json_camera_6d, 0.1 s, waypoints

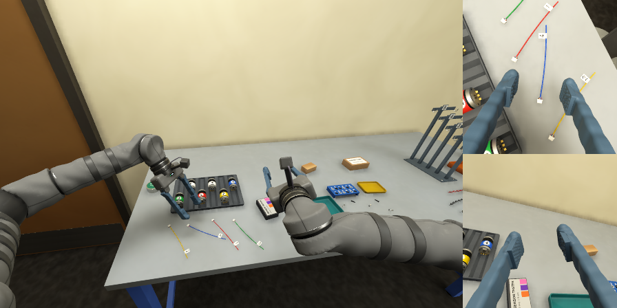R 138 45 572, -2 -35 94, 90 -42 -14, 45. L -142 187 651, 48 84 27, -42 49 -77, 55. Camera 599, 0 -85 -53
{"right": {"position": [0.138, 0.045, 0.572], "rotation": [-0.445, -0.834, -0.327, 0.895, -0.424, -0.137], "gripper": 0.045}, "left": {"position": [-0.142, 0.187, 0.651], "rotation": [0.772, -0.251, -0.583, -0.419, 0.489, -0.765], "gripper": 0.055}}

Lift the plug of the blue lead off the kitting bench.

{"right": {"position": [0.092, 0.057, 0.573], "rotation": [-0.611, -0.663, -0.433, 0.764, -0.637, -0.104], "gripper": 0.045}, "left": {"position": [-0.160, 0.224, 0.668], "rotation": [0.765, -0.218, -0.606, -0.461, 0.471, -0.752], "gripper": 0.055}}
